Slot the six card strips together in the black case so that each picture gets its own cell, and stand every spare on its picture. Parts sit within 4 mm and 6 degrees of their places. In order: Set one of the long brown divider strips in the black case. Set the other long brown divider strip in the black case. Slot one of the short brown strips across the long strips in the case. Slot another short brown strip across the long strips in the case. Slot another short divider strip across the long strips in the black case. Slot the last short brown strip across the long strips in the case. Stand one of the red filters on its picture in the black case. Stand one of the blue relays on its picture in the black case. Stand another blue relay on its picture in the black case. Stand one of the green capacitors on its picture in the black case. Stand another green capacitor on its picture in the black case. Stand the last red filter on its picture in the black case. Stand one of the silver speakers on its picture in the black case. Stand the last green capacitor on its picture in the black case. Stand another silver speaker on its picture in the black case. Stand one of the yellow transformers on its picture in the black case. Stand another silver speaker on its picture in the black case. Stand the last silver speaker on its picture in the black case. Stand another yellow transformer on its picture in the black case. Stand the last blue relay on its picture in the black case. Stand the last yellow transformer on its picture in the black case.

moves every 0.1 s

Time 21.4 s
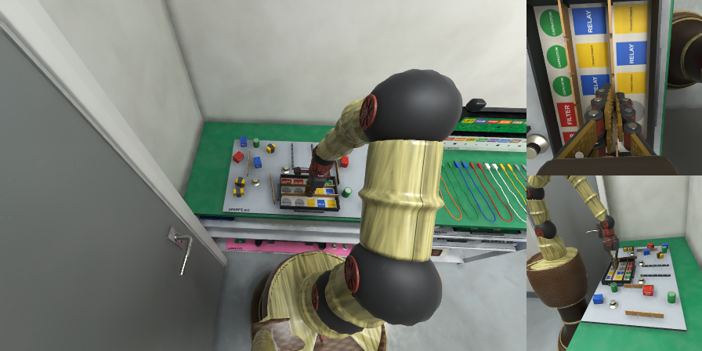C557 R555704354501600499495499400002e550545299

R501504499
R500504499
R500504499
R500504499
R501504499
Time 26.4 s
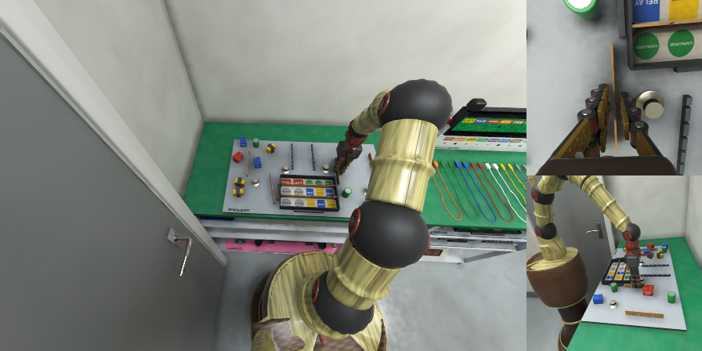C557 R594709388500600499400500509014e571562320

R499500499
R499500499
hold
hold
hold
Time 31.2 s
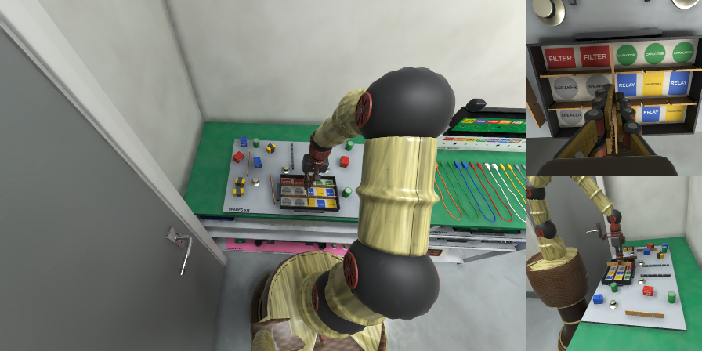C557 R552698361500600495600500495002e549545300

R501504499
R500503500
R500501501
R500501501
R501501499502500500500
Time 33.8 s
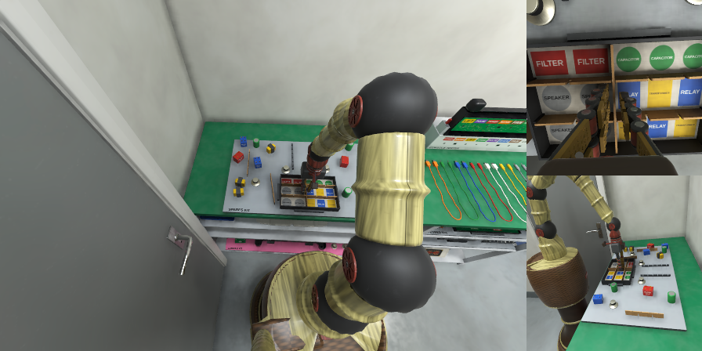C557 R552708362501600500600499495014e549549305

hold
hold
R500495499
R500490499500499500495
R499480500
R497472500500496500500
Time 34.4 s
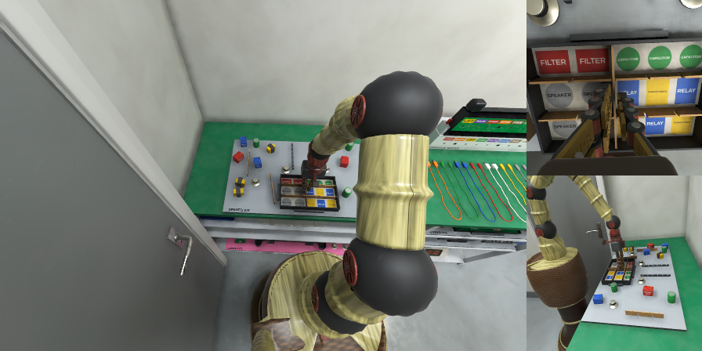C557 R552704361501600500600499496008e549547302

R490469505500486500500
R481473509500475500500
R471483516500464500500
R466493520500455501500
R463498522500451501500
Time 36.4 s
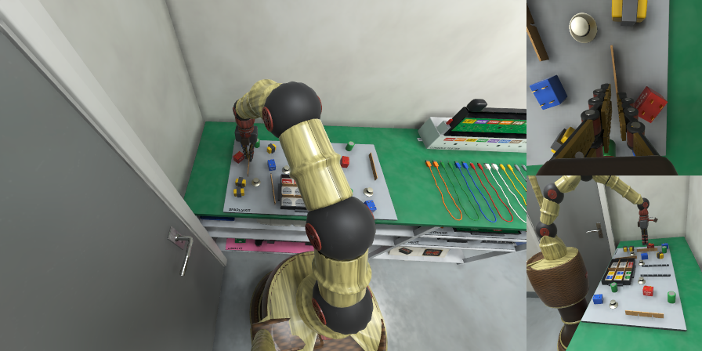C557 R485698401502600499400502508008e517565323

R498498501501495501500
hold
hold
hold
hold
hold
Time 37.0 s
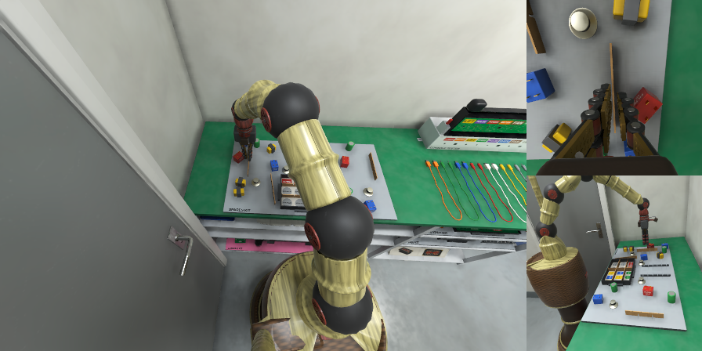C557 R484698402501600499400501504008e516565323

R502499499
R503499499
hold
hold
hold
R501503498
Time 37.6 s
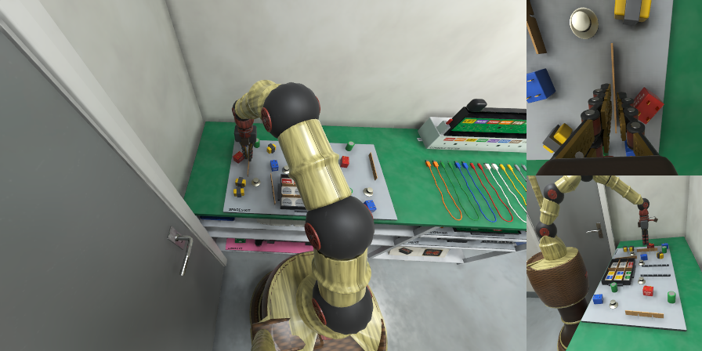C557 R484698402501600499400501504008e516565323

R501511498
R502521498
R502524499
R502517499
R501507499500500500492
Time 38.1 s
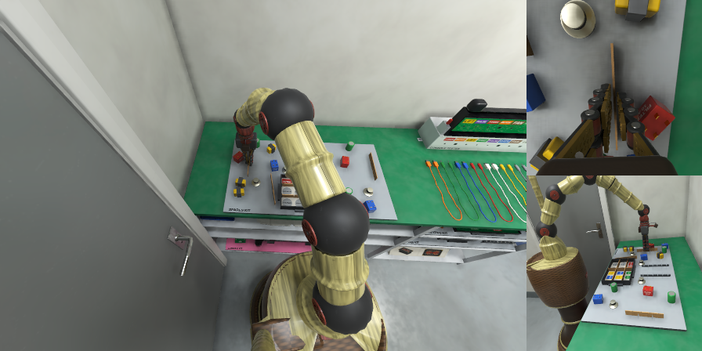C557 R484709401501600499400501504008e515570326

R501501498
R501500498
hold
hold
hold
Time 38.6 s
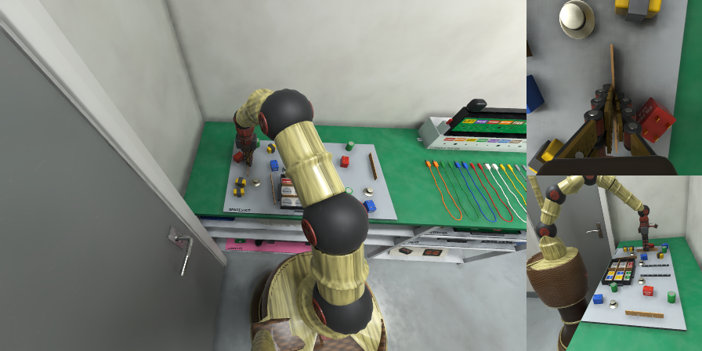C557 R484709401501600499400501504002e515571327

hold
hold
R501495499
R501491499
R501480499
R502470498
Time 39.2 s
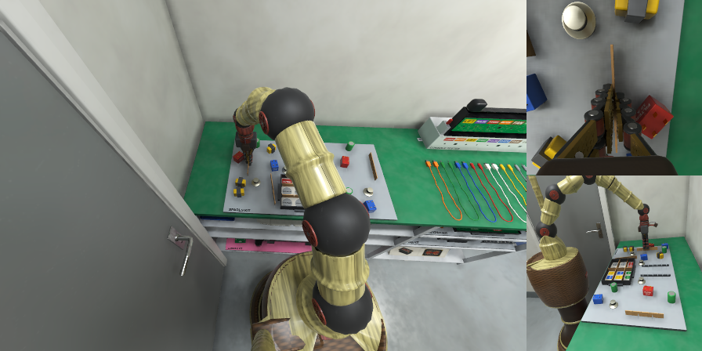C557 R484706401501600499400501504002e515568325

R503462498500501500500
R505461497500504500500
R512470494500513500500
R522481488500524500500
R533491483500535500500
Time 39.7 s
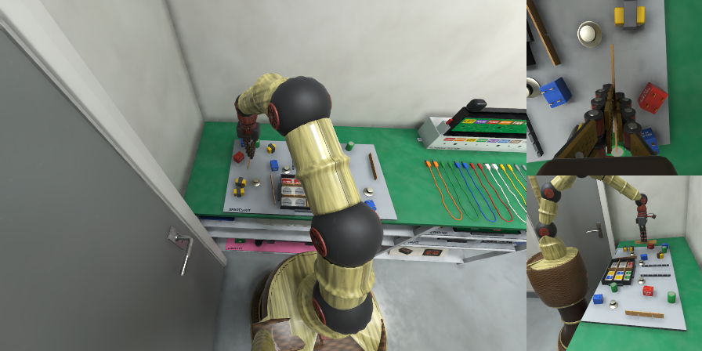C557 R489690399501600500403501523002e520558318

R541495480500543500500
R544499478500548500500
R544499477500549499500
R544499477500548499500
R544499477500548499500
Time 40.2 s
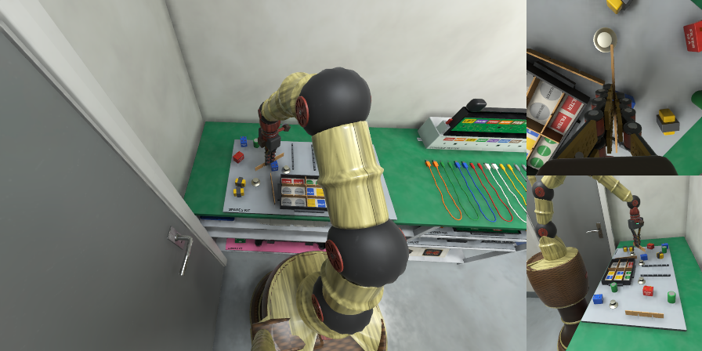C557 R511689388501600500454500589002e531550310

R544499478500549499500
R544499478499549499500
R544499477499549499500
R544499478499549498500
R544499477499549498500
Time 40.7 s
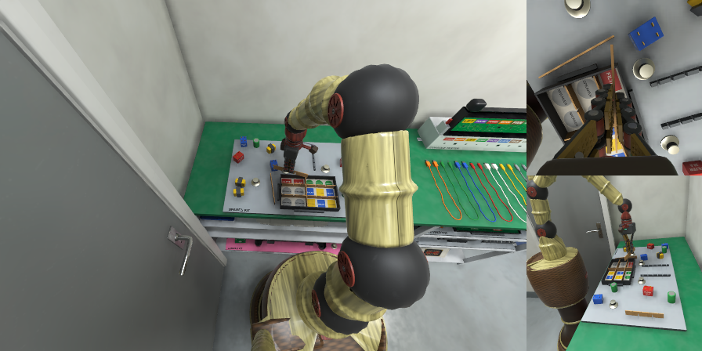C557 R534689376502600499541500591002e541545302

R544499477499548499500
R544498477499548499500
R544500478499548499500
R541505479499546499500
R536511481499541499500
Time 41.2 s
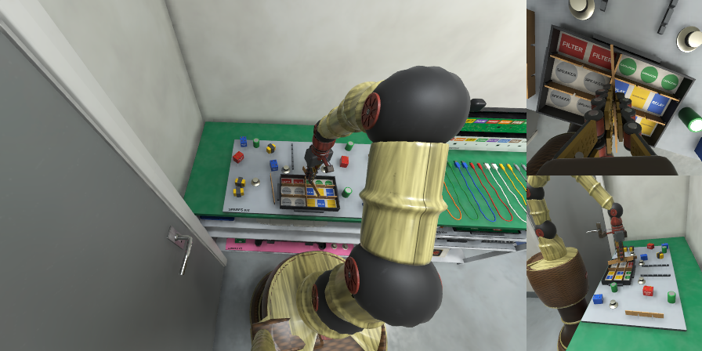C557 R556690365500600497597501526002e550542296

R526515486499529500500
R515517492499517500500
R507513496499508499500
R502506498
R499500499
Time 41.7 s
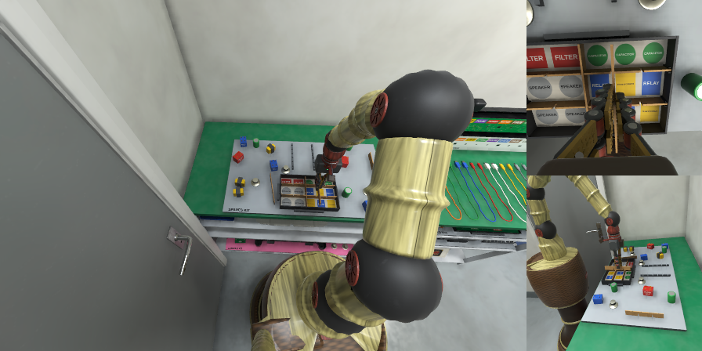C557 R564698360499600495600500495002e554545299

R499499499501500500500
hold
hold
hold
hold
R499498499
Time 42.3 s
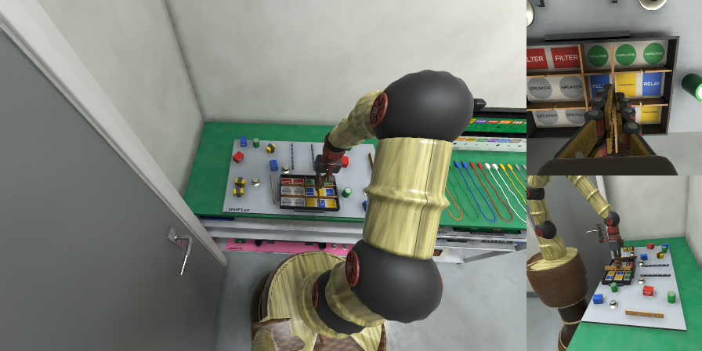C557 R564698361499600496600500495002e555545299

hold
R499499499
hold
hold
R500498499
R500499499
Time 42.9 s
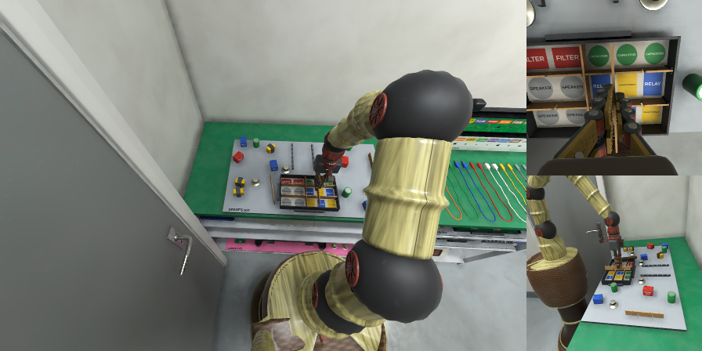C557 R564698361499600496600500495002e554545299

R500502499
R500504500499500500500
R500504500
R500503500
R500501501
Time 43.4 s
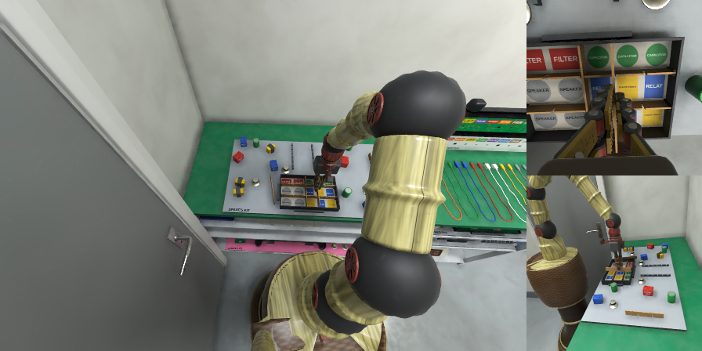C557 R564700361499600494600500495002e555547301

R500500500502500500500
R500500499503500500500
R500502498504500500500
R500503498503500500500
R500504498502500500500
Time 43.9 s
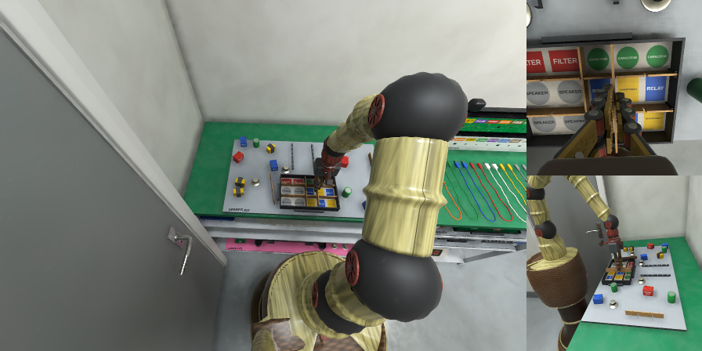C557 R564702361499600499600501495002e555547301

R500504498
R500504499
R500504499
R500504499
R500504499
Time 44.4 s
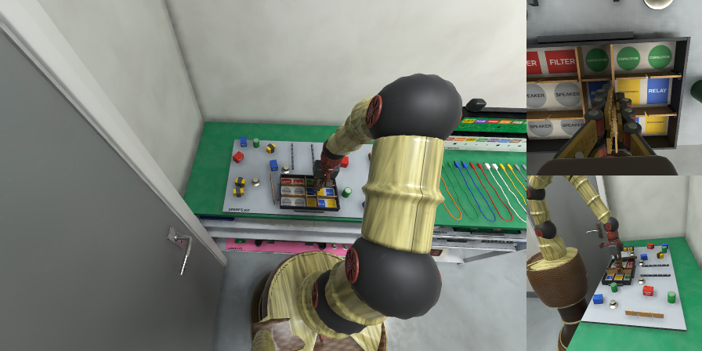C557 R564705361499600500600501495002e555548302

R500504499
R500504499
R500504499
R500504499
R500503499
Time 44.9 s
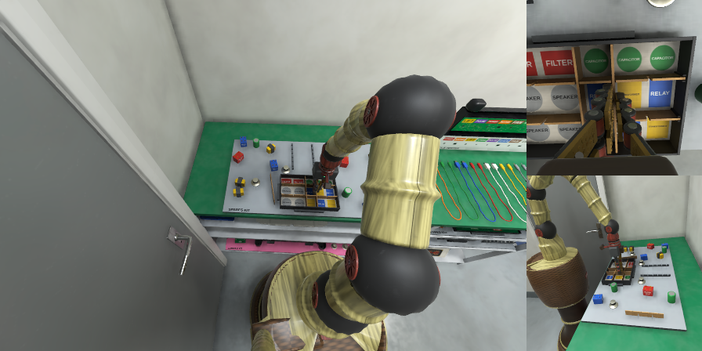C557 R564708361499600500600501495002e555550304

hold
hold
R500500499500500500510
R500499499500500500508
hold
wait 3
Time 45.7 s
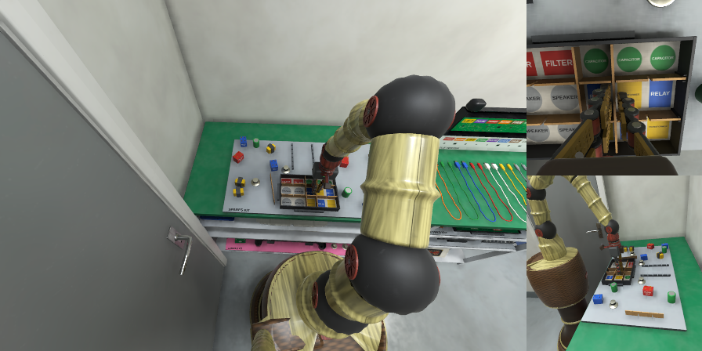C557 R564708361499600500600501495013e555550304

hold
hold
R500495499
R500490499
R500480499
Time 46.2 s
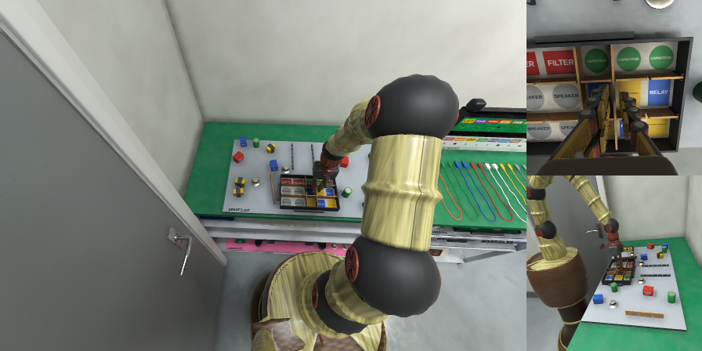C557 R564705361499600500600501495014e555549303

R502472499
R510469503
R520473509
R535483517
R548493524500501500500
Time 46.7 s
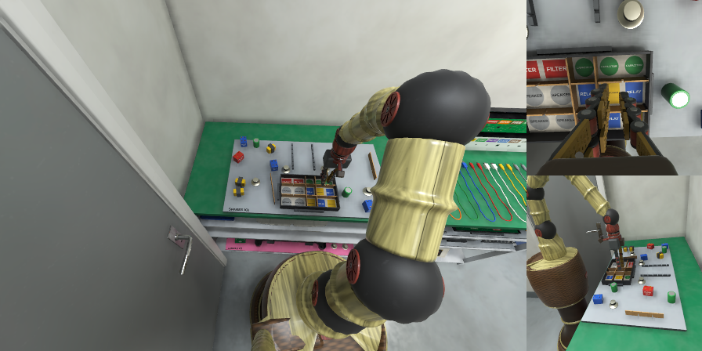C557 R575693367499600500600501495014e558544298

R556498528
R559498528
R559498527500501499500
R559498527
R559499528
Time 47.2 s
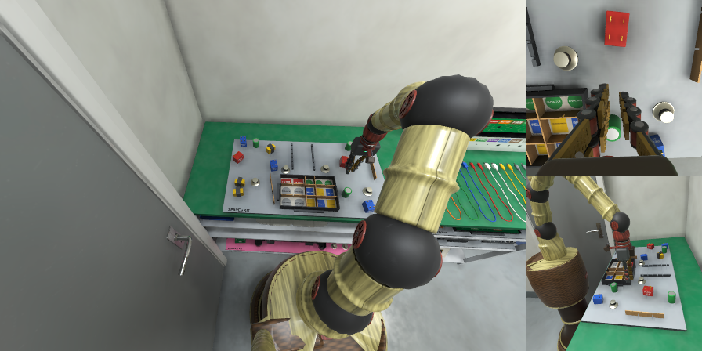C557 R606694382498600499600501493014e572553308

R558501529
R558505529500501499500
R557507528
R552507525501501498500
R543505521
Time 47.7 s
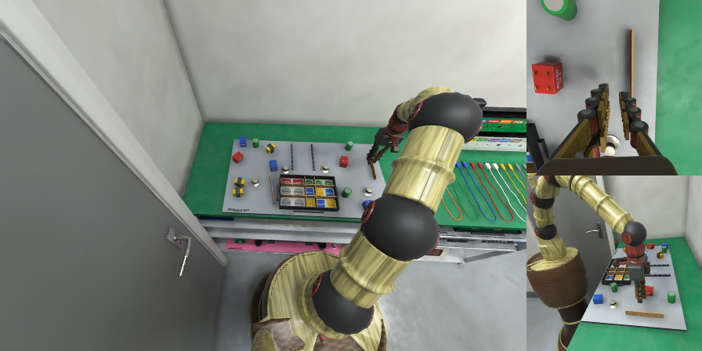C557 R635698396499600499600501492014e588568319

R528502514
R514500507
hold
R499498499
hold
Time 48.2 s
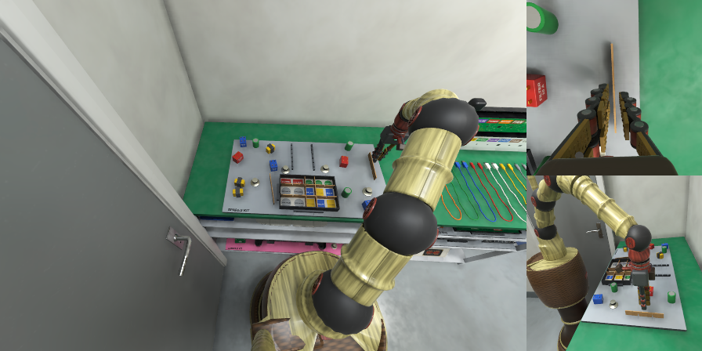C557 R641698399500600499600500492014e593573322

hold
R500505500
R499512500
R499521499
R499524499
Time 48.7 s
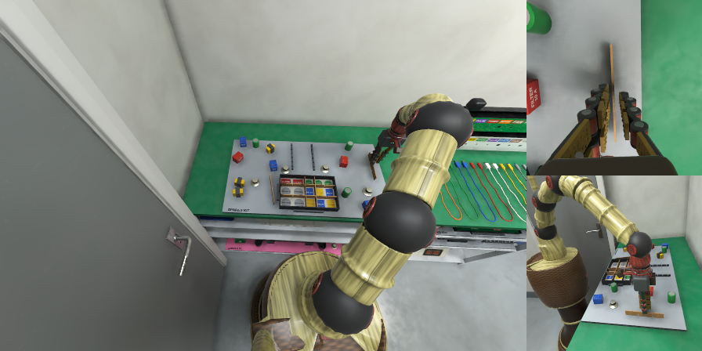C557 R641706399500600499600500492014e594576324

R499517499
R499506499501501500486
R499500499
R499500498
hold
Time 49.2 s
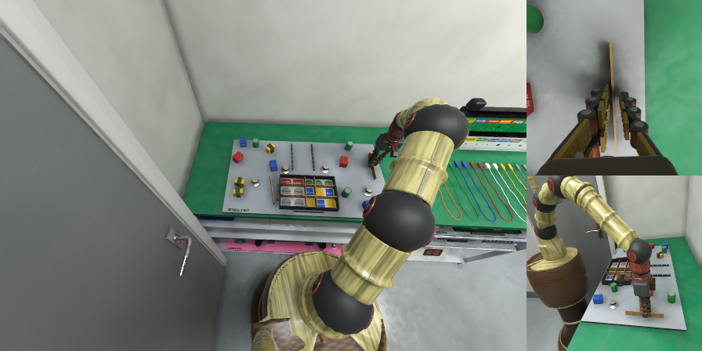C557 R641710399500600500600500491012e595579325

hold
hold
hold
hold
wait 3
R498497498
